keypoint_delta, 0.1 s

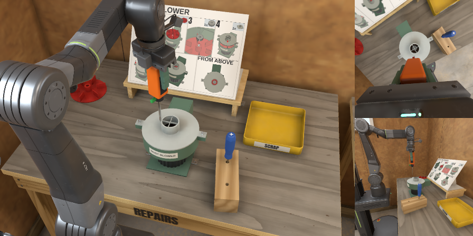R -70 640 794, 5 100 7, 76 1 -65, 42. Base. Camera 997, -2 70 71, 100 3 0

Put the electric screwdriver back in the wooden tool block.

R534512476518501496491500498 B500500500
